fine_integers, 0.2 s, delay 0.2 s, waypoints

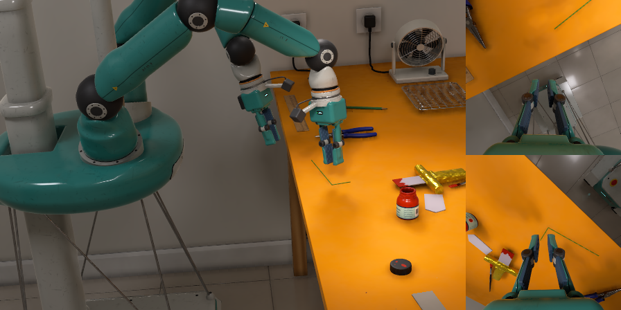R 583 -298 69, 7 -15 -99, -65 74 -16, 16. L 458 -79 43, 27 -14 -95, -47 -88 0, 16. Camera 368 -1913 766, -1 92 -38, 100 -2 -7
58284,-29836,6919,-10935,29232,-2561,1568,45765,-7877,4281,29428,-7321,4593,1598

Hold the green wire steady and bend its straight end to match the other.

58787,-30832,6216,-8567,29928,-2831,1569,45713,-7883,3991,29465,-7173,4604,1597
